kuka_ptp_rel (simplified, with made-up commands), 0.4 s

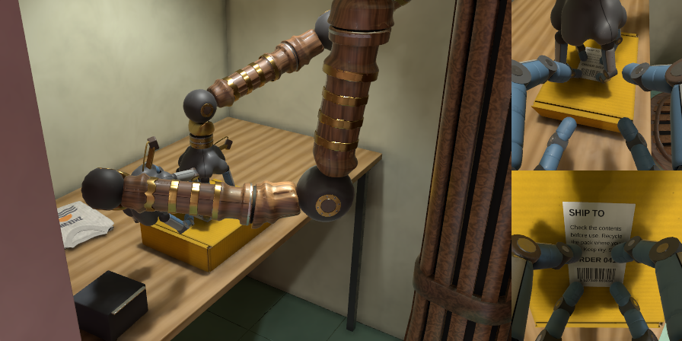R joints -4 55 -95 66 59 -72 -68, 568 200 88, 0 1 -100, -82 58 0, 57, tips 0 -38 178, 37 0 178, 0 39 178, -39 0 178. L joints 59 1 -14 97 61 -114 40, 497 343 200, 32 -81 -50, -53 -59 61, 89, tips 0 54 179, 54 0 179, 0 -54 179, -55 0 178. Torso joints 596. Base. Camera -461 1039 829, 64 -64 -43, -71 -70 -1

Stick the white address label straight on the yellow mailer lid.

R: PTP_REL {A1 0.36, A2 0.12, A3 -0.03, A4 0.84, A5 -0.12, A6 -0.43, A7 0.38}
R: GRIP(70.2)
R: SET_thumb({thumb_x 0.0, thumb_y -0.1, thumb_z 0.5})
R: SET_index({index_x 2.2, index_y 0.1, index_z 0.2})
R: SET_middle({middle_x -0.5, middle_y 0.9, middle_z 0.3})
R: SET_ring({ring_x 0.0, ring_y -0.6, ring_z 0.4})
L: PTP_REL {A1 0.02, A2 -0.05, A3 0.01, A4 0.10, A5 0.01, A6 -0.04, A7 0.01}
L: GRIP(89.2)
